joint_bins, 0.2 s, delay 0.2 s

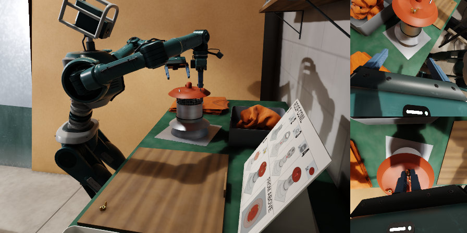R joints 110 20 -95 72 -73 98 57, 526 -92 1061, 0 -1 -100, -8 -100 1, 12. L joints 129 63 -124 109 -38 55 -54, 441 173 1056, 11 -71 -69, -99 -15 1, 104. Torso joints 346. Base. Camera 362 -1238 1311, 4 94 -33, 100 -5 -3

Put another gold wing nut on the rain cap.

127 128 128 129 128 127 128 1 128 128 128 128 128 128 128 241 128 128 128 128
